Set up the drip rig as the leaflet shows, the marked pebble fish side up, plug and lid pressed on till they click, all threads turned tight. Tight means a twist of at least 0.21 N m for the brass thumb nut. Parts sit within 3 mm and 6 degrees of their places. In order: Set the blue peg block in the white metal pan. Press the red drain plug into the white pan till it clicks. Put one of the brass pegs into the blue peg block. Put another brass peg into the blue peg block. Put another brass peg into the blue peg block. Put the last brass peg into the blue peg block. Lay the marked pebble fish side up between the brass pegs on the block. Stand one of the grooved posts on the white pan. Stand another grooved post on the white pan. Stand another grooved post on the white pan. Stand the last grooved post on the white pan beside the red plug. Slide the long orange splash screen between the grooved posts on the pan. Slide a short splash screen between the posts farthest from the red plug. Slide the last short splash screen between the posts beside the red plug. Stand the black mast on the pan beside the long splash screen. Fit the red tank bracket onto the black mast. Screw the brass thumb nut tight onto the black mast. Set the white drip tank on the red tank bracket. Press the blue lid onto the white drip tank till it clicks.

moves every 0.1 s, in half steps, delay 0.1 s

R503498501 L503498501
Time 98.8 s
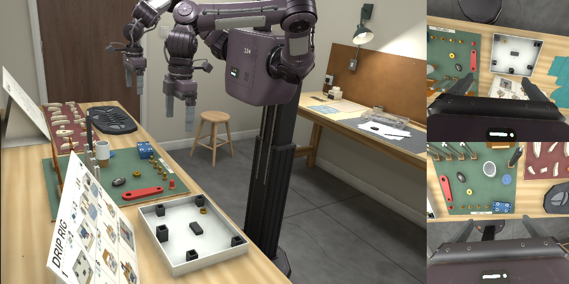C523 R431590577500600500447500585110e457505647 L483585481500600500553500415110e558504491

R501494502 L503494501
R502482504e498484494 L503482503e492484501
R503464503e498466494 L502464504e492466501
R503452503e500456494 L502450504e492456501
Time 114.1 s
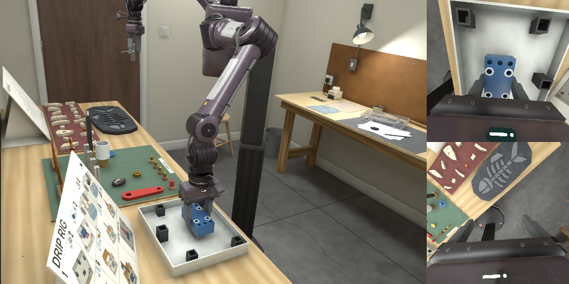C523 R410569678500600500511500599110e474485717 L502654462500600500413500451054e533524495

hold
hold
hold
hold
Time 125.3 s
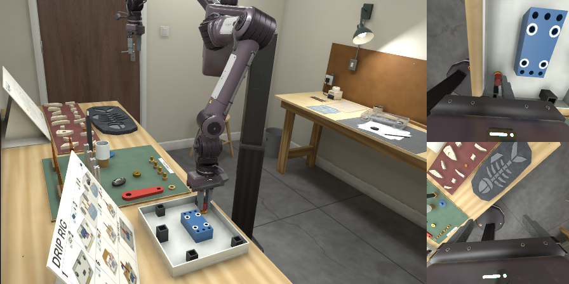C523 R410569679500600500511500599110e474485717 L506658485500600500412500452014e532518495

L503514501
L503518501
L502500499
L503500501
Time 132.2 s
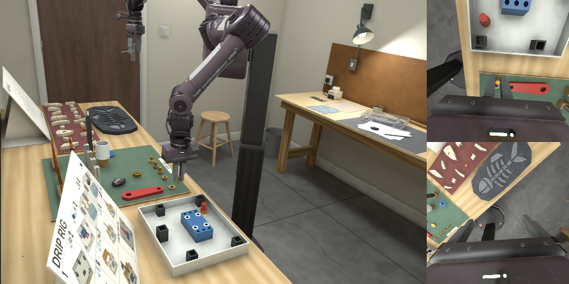C523 R410569678500600500511500599110e474485717 L486646502500600500412500452010e531515495

L553490404e525482513
L554490406e517486510
L550492412
L542502426
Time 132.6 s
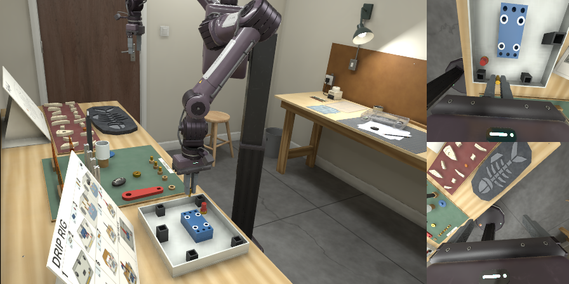C523 R410569678500600500511500599110e474484717 L497644480499600501412500452010e535511498

L531512444
L517518469
L506518489
L504510500
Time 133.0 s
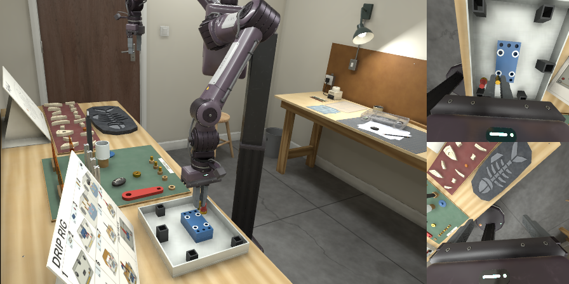C523 R410569678500600500511500599110e474484717 L502647470500600501412500452010e533514496

L503502503
hold
hold
hold
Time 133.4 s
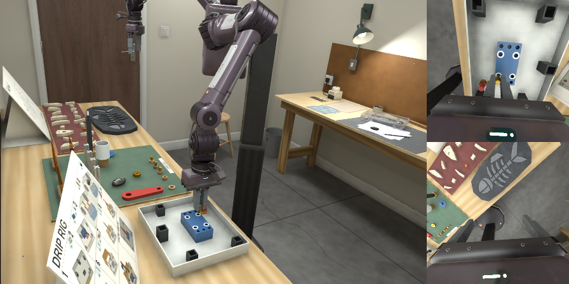C523 R410569679500600500511500599110e474484717 L503648470500600500412500452010e533514496

hold
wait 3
L501498502
L500500500
L498502501
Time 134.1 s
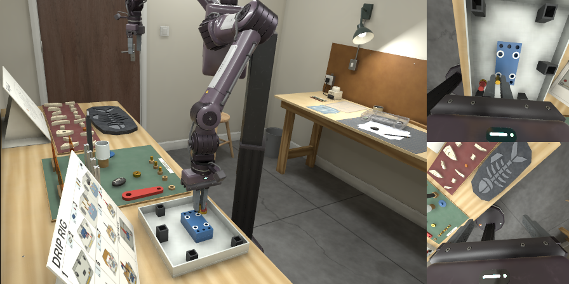C523 R410569678500600500511500599110e474484717 L502648470500600500412500452010e532514496

L500504500
L501506502
L501508502
L503508501
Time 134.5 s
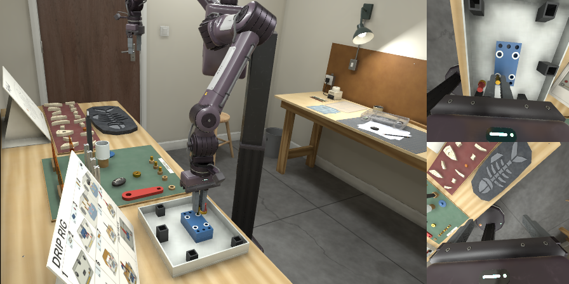C523 R410569678500600500511500599110e474484717 L502650470500600500412500452010e531515495

L503508503
L503510501
L502510499
L503506501
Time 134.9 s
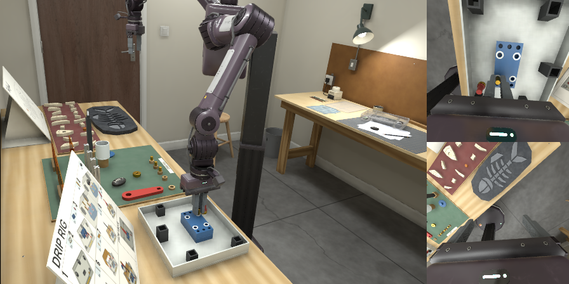C523 R410569678500600500511500599110e474484717 L502652470500600500412500452010e530517494

hold
hold
L501500502500500500514
hold
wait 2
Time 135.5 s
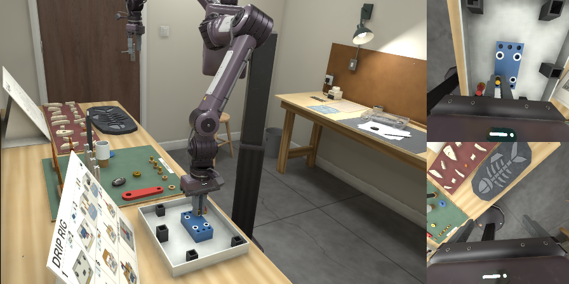C523 R410569678500600500511500599110e474484717 L502653470500600500412500452016e530517494

hold
hold
hold
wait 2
L498484510
